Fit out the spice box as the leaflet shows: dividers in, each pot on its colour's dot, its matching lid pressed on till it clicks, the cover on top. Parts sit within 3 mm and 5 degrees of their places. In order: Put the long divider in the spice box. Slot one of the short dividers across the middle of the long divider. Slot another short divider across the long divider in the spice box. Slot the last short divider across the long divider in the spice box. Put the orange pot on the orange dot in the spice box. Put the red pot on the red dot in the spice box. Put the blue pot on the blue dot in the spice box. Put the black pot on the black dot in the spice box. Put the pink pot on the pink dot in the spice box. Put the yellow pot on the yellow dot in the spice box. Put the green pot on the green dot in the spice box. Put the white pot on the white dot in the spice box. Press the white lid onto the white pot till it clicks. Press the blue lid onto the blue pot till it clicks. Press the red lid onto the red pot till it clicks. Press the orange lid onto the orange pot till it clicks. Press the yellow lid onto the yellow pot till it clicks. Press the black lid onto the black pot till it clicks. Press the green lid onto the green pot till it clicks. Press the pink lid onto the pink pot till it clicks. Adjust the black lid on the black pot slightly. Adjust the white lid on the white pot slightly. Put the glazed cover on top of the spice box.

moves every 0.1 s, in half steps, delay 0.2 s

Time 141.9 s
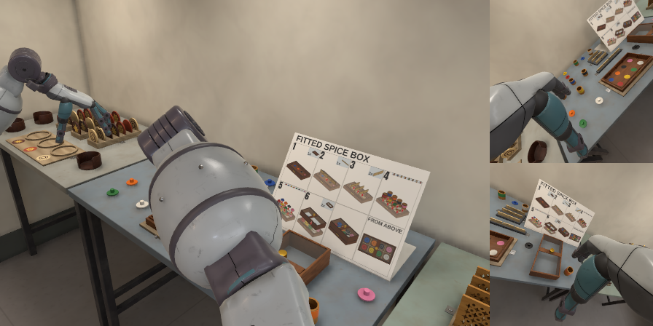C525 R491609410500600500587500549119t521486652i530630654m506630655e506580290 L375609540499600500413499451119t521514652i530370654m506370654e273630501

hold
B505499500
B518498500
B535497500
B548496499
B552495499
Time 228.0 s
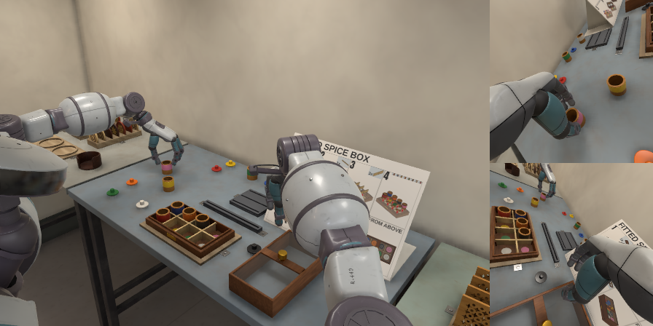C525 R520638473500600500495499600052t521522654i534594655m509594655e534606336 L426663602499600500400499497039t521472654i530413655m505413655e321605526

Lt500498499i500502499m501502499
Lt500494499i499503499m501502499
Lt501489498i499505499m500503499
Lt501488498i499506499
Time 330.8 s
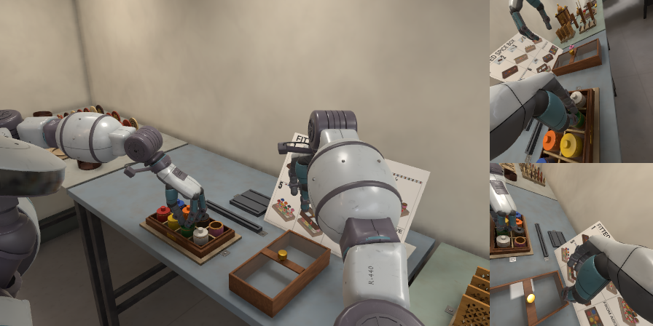C525 R534621463500600501495499600052t521522654i534594655m509594655e534600329 L457657488499600500403499523002t522456653i530436654m506431655e323602526

Lt500501500i500498500m500498500
L500500500t500503500i500496500m500496500
Lt499507500i500489500m501492500
Lt500509500i500484500m500489500
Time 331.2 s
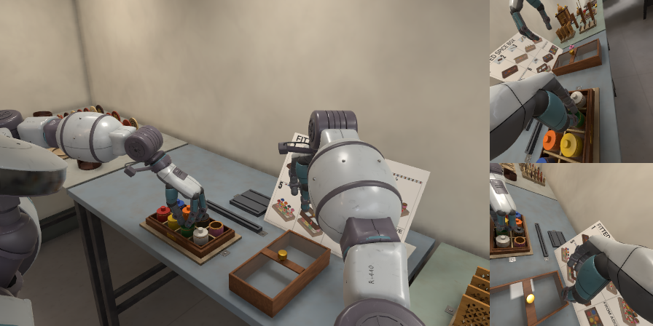C525 R534621463500600501495499600052t521522654i534594655m509594655e534600329 L457657488499600500403499523006t522457653i530433654m506429655e323602526

Lt500506500i500489501m500493500
Lt500502500m500497500
R502500499t500504500i500498500m500498500 L500498500m500501500
R511500492t500508500i500495500m500494500 L500484500i500501500
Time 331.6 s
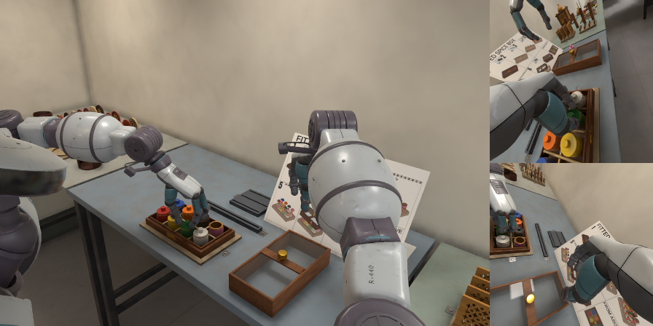C525 R534621463500600501495499600052t521522654i534594655m509594655e534600329 L457657488499600500403499523026t522465653i530419655m506419655e323602526

R524500479500502500500t500511500i500491500m500491500 L498466501
R542500463500506500500t500507500i500490500m500489500e502498469 L494440509
R558500451500510500500t500505500i500495500m500494500e501496454 L485426524
R570500440500516500500t500504500i500495500m500495500 L470428550
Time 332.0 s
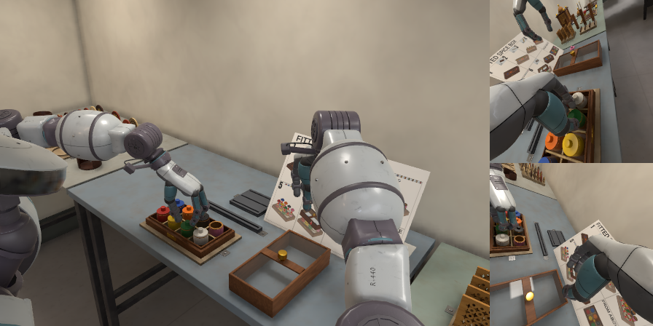C525 R537621461500600500496500600037t522531654i534588655m509587655e535600325 L457652489499600500403499523025t521465653i530419655m506420655e322601526

R576500435498522501500t500503499i500498499m500499499 L456444575
R581504432498526501500t500506498i500496499m500497499 L447464590
R581510434499526498500t499500500i499500500m500499500e496500441 L443480598
R575532436499524498500t500502500i500499500m500498500e495508444 L442494599
